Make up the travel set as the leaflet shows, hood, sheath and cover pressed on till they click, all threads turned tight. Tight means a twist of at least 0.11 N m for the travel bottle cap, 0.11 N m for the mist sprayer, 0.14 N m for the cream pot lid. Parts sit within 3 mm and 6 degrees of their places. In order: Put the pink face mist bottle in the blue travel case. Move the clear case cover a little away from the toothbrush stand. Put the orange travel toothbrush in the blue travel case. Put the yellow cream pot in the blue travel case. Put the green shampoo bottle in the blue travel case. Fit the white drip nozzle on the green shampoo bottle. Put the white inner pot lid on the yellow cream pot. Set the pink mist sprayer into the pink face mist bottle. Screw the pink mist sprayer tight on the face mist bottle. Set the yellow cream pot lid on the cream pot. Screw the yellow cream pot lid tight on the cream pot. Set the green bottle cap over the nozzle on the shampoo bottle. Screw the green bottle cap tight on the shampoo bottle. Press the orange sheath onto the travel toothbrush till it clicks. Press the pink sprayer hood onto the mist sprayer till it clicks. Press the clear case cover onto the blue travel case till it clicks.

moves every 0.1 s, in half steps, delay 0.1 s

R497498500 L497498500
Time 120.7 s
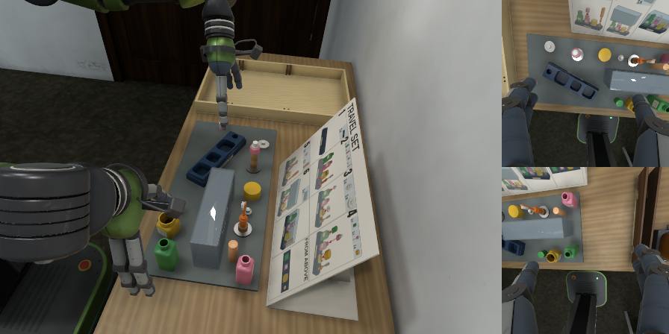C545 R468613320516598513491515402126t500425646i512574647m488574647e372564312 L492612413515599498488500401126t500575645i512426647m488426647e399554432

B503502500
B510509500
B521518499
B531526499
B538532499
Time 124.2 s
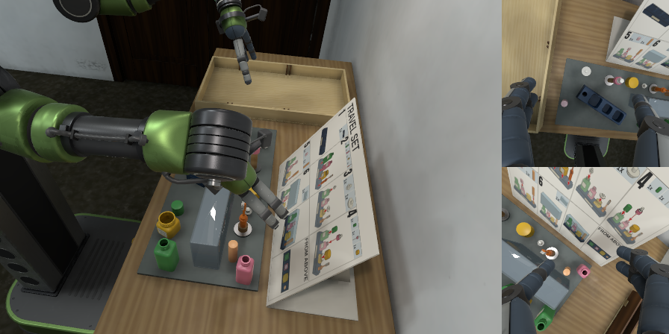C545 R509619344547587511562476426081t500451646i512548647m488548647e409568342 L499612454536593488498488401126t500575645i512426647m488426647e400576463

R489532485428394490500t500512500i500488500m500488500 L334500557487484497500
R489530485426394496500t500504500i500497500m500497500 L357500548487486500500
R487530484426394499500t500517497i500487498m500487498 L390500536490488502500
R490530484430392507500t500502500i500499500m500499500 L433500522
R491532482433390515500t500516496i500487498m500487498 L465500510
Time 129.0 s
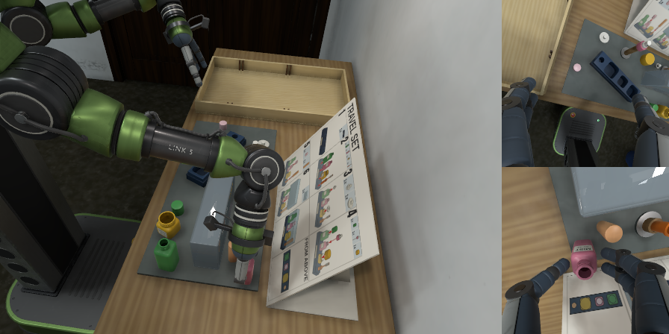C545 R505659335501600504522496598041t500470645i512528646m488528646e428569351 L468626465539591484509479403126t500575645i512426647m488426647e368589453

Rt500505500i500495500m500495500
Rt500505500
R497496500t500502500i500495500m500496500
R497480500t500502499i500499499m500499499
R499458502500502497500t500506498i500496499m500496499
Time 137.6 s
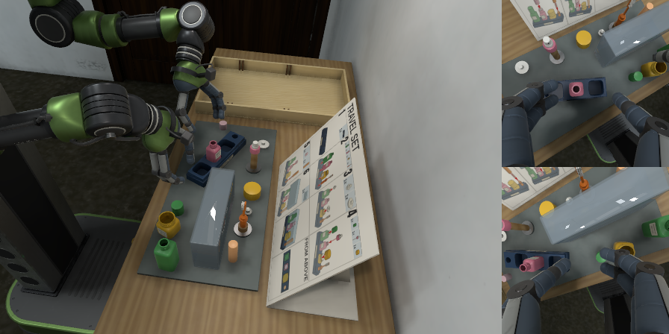C545 R467635377531595503458516411040t500471646i512528647m488528646e359590349 L477635418530589466430496429074t500546645i512455647m488455647e385591460

R442466325497492482500 L533530318519594487500
R443466326497492487500 L533528318519592487500
R445468328499492492500 L533528318517592486500
R448468336501494496500 L531524334518584491500
R454474361503494497500 L522518373521564507500
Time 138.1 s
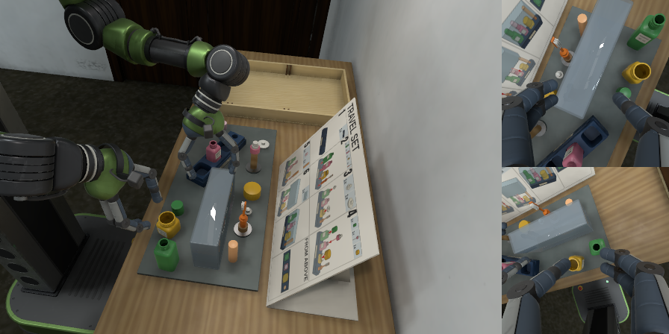C545 R456629343541591504465520409040t500471646i512528647m488528646e347588358 L484641381515592463401510487075t500546645i512455647m488455647e414584445

R465480394 L512508419524542518500
R477490437 L503502461
L497498487511508509500
hold
R496496502500500500500
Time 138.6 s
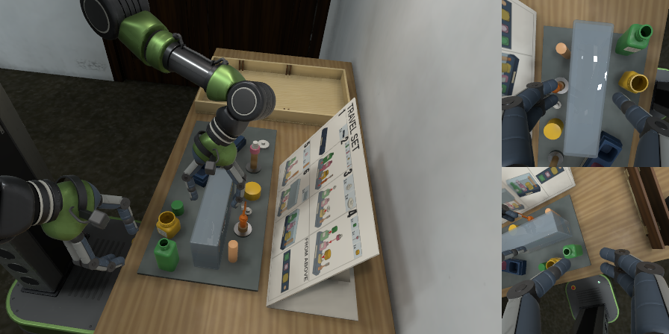C545 R450626325542591506467521408040t500471646i512528647m488528646e355589361 L486643367500596472401503512075t500546645i512455647m488455647e433568426

hold
hold
L502518501t500498500i500502500m500502500
L502536501t500495500i500504500m500504500
L500544503t500482498i500513499m500513499
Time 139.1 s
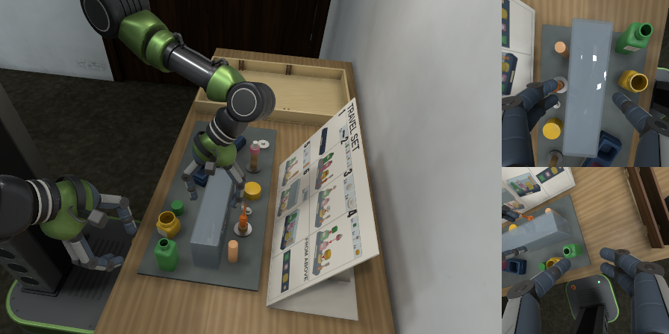C545 R450626325542591506467522408040t500471646i512528647m488528646e355589361 L486645367499596472401503512074t500546645i512455647m488455647e434567426

L497540503t500494500i500504500m500504500
L497526503t500503500i500499500m500499500
Lt500508501
Lt500507500i500497500m500497500
Lt500502500
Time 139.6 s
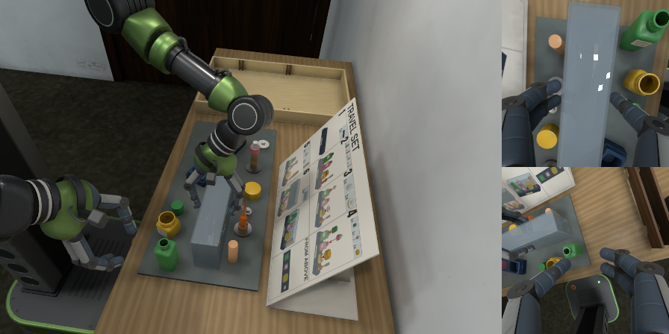C545 R450626326542590506467522408040t500471646i512528647m488528646e355589361 L486651367499596472401503512067t500543646i512459646m488459646e437563424

hold
hold
Lt500499500
hold
L497498503
hold
hold
L497496503
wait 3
Lt500495500i500505500m500505500
hold
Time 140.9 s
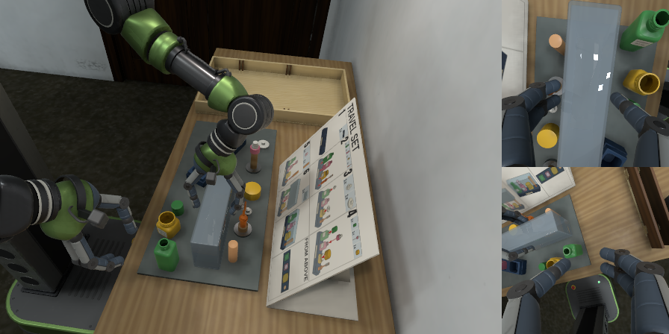C545 R450626326542590506467522408040t500471646i512528647m488528646e355589361 L487651367500596472401503511068t500543645i512458646m488458646e437564424

Lt500495500i500505500m500505500
Lt500495500i500505500m500505500
Lt500495500i500505500m500505500
L497496503t500499500i500501500m500501500
L497486503t500494499i500504499m500504499
L496474499500498500500t500488498i500509499m500509499
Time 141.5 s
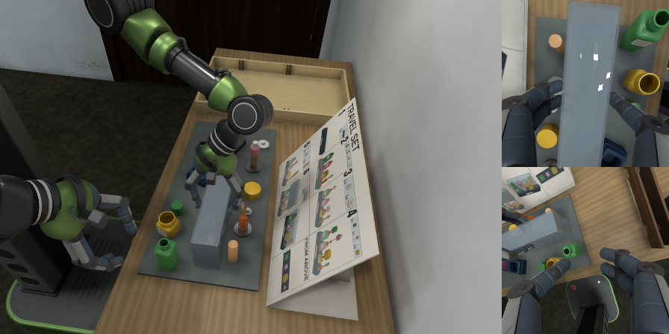C545 R450626326542591506467522408040t500471646i512528647m488528646e355589361 L487651367500596472401503511057t500538646i512464647m488464647e437564424

L487468484500484500500t500483496i500512498m500512498
L473472470499470502500
L470490465499466502500t500484497i500513498m500513498
L473506470500470500500
L482512480500480500500
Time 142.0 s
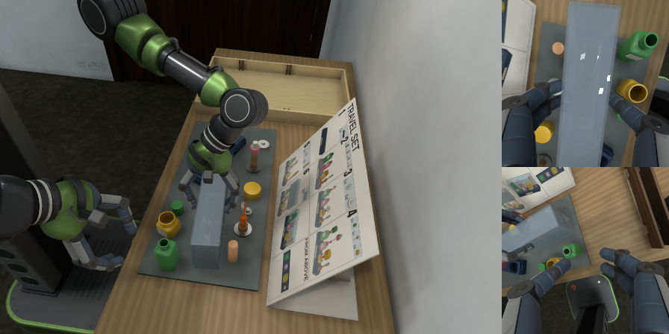C545 R450626326542591506467522408040t500471646i512528647m488528646e355589361 L484647364502596473400502499055t500536645i512464646m488464646e431569426

hold
R499500502
hold
L497498503
hold
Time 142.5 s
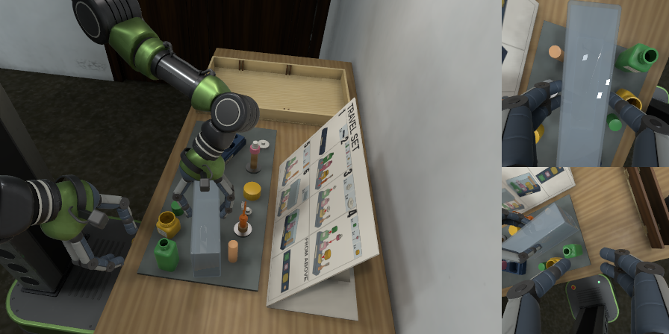C545 R450626325542591506467522408040t500471646i512528647m488528646e355589361 L482649361505596473400502491055t500536645i512464646m488464646e429570426

L497500503
L497506503
L497510503
L499512502
L499512502
L499512502
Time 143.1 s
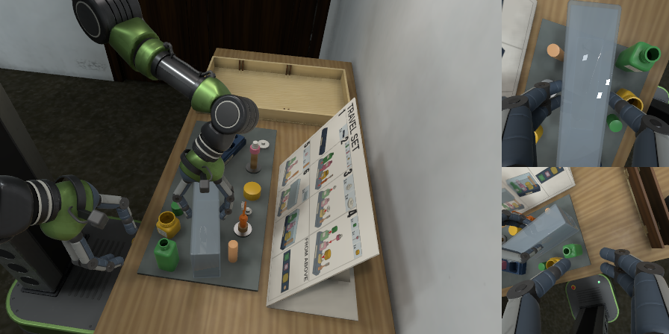C545 R450626325542591506467522408040t500471646i512528647m488528646e355589361 L482650361505596473400502491055t500536645i512464646m488464646e429570426

L499510502
L497498503
hold
hold
L499498502
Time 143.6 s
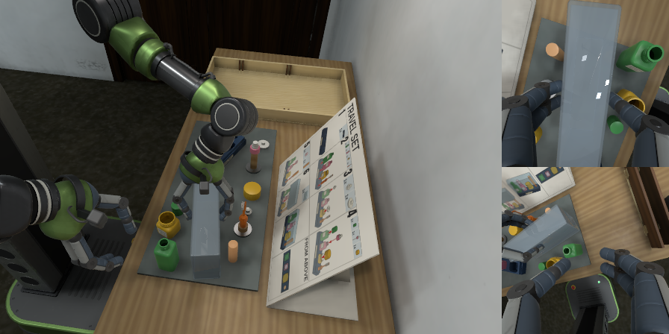C545 R450626326542590506467522408040t500471646i512528647m488528646e355589361 L482651361505596473400503491055t500536645i512464646m488464646e430570426

hold
hold
Lt500489499i500510499m500510499
Lt500496500i500503500m500503500
Lt500501500i500499500m500499500
L499496502t500502500i500498500m500498500
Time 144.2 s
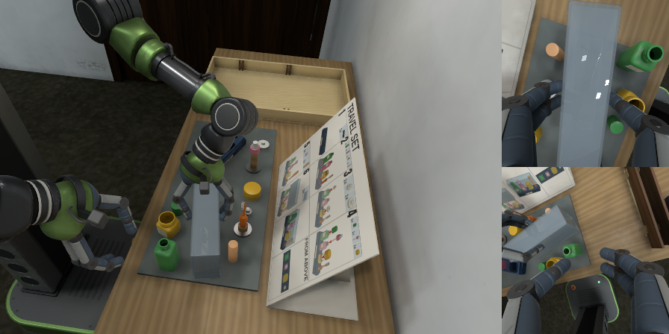C545 R450626325542590506467522408040t500471646i512528647m488528646e355589361 L482651361505596473400502491057t500537645i512464647m488464647e430570426

L499484502t500503500i500497500m500497500
L499470502500498500500t500503500i500496500m500496500
L503454503500486497500m500497500
L506446505501472498500t500502500
L513454506501454498500
L516466506501440498500
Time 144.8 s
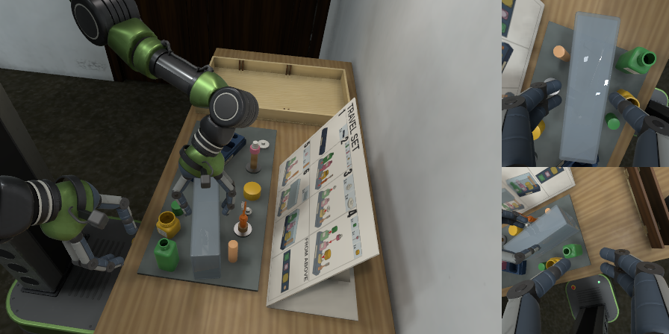C545 R450626325542591506467522408040t500471646i512528647m488528646e355589361 L483645361507596474401503485065t500541645i512460646m488460646e427572428

L521480507501430498500
L523488506503426500500
L526492506503420503500
L529494506502412504500
L533496507502396510500
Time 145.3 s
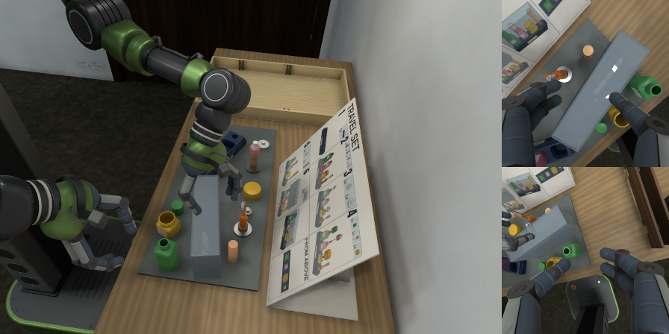C545 R450626326542591506467522408040t500471646i512528647m488528646e355589361 L488641362518597482419504442065t500542645i512459646m488460646e421577432

L539496509501384514500
L542498509502374520500
L545500508501372524500
L546500507501372527500
L546500507501376527500
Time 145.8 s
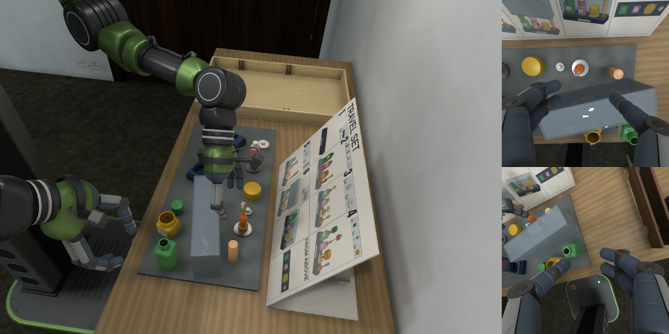C545 R450626326542590506467522408040t500471646i512528647m488528646e355589361 L496641364515599499484502401065t500542645i512459646m488460646e420578432

L539500506502394523500
L529500506502418517500
L515498504500448510500
L506498502
hold
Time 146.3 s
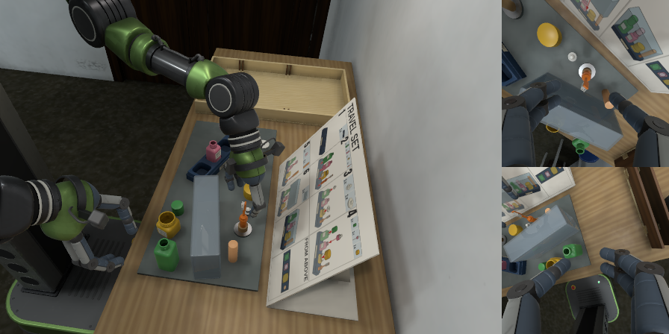C545 R450626325542591506467522408040t500471646i512528647m488528646e355589361 L503641365497600505550506414065t500542645i512459646m488460646e426573428

hold
hold
hold
Lt500491500i500508500m500508500
Lt500488500i500512500m500512500
L497498503t500488500i500512500m500512500
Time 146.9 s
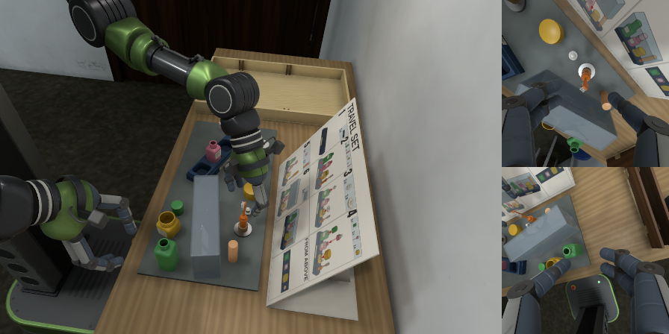C545 R450626325542591506467522408040t500471646i512528647m488528646e355589361 L503641365497600505554506416058t500538645i512463647m488463647e426573428

L497500503t500488500i500512500m500512500
L498516506500498500500t500498500i500501500m500501500
L499536507500496500500t500493498i500505499m500505499
L499560507t500499500i500502500m500502500
L499574504t500494499i500505499m500505499
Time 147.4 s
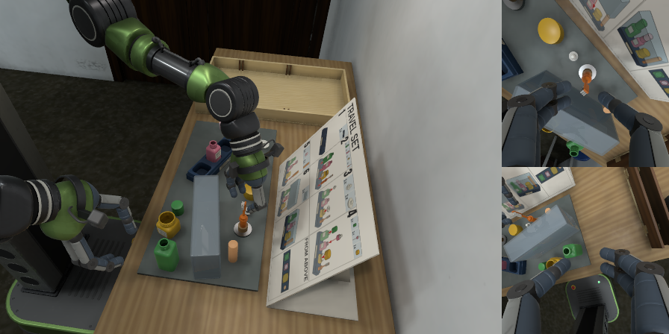C545 R450626325542590506467522408040t500471646i512528647m488528646e355589361 L503645366497600505555506417034t500525645i512474646m488474646e426573428

L497580503t500499501i500502500m500502500
L496578502t500498500i500502500m500502500
L497564500t500493498i500506499m500506499
L499548502t500499500i500501500m500501500
L499528502t500494498i500504499m500504499
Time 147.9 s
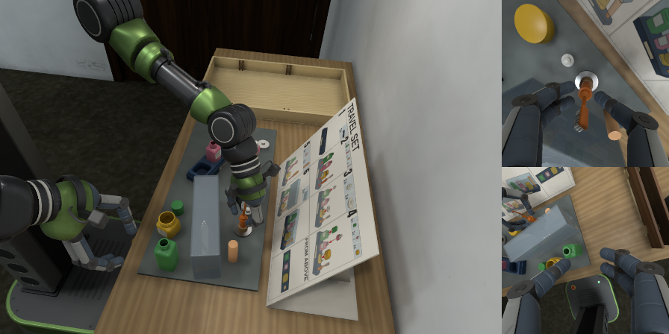C545 R450626325542591506467522408040t500471646i512528647m488528646e355589361 L503660366496600505555506417023t500519644i512479646m488480646e430569425

Lt500504502i500499501m500499501
hold
Lm500498501
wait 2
Lt500494500i500505500m500505500
hold
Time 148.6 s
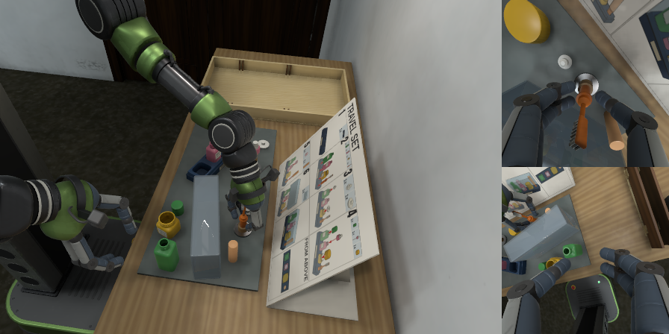C545 R450626325542590506467522408040t500471646i512528647m488528646e355589361 L503663366497600505556506417027t500523646i512479647m488479647e433567423

Lt500494500i500505500m500505500
Lt500494500i500505500m500505500
Lt500494500i500505500m500505500
Lt500494500i500505500m500505500
Lt500499500i500505500m500505500
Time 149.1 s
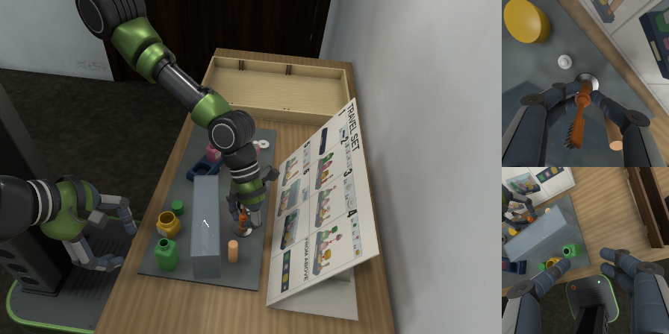C545 R450626325542591506467522408040t500471646i512528647m488528646e355589361 L503663366497600505556506417011t500514646i512486647m488486647e433567423

L499494502i500505500m500500499
L497480503t500495498i500502499m500502499
L498462506498504499500t500491496i500502498m500504498
L494452523497526495500t500489496i500503498m500506498
L491452542496550489500i500505498m500507498
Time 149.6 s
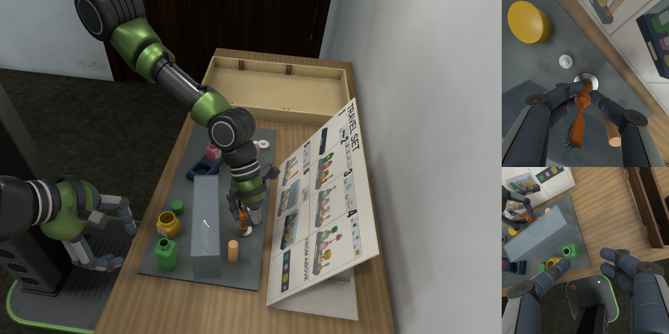C545 R450626325542591506467522408040t500471646i512528647m488528646e355589361 L503660366497600505555506417007t500512646i512489647m488487647e431568424

L489462564494576482500i500506498
L488470578495594478500m500509497
L487478582495604475500
L488482584499608473500
L488486584503608471500
